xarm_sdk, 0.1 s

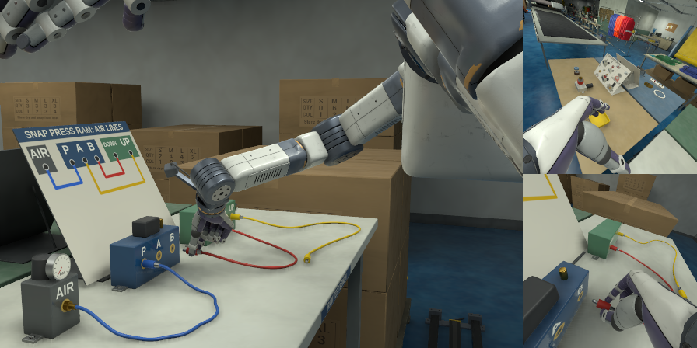R 604 -234 51, 40 2 -92, 1 -100 -1, 5, tips 15 32 125, 16 58 126, 7 45 65, -10 43 58, -22 41 53. L 320 491 445, 69 -26 -68, -27 -96 9, 96, tips 15 12 123, 21 -106 124, 4 -106 125, -13 -107 122, -28 -104 102. Base. Camera 59 804 387, 35 -93 -14, -94 -35 0
right.set_servo_cartesian([604.3, -233.6, 50.6, -179.2, -23.3, 0.4])
right.set_gripper_position(42)
right.move_thumb(15.2, 31.6, 124.7)
right.move_index(15.7, 58.0, 125.8)
right.move_middle(6.7, 44.7, 64.8)
right.move_ring(-10.0, 42.8, 57.8)
right.move_little(-22.0, 41.2, 52.5)
left.set_servo_cartesian([319.9, 491.3, 444.6, 172.2, -46.9, -10.3])
left.set_gripper_position(850)
left.move_thumb(15.0, 12.0, 123.1)
left.move_index(21.1, -105.6, 124.2)
left.move_middle(4.0, -106.2, 125.3)
left.move_ring(-12.6, -106.9, 121.5)
left.move_little(-28.2, -104.4, 102.2)
base.move(0.0, 0.0, 0.0)

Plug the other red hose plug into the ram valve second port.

right.set_servo_cartesian([607.7, -232.9, 51.1, -179.3, -23.1, 0.4])
right.set_gripper_position(0)
right.move_thumb(16.4, 38.8, 123.1)
right.move_index(17.0, 49.7, 123.0)
right.move_middle(6.7, 44.7, 64.9)
right.move_little(-21.7, 41.1, 52.6)
left.set_servo_cartesian([320.0, 491.4, 444.3, 172.2, -46.8, -10.3])
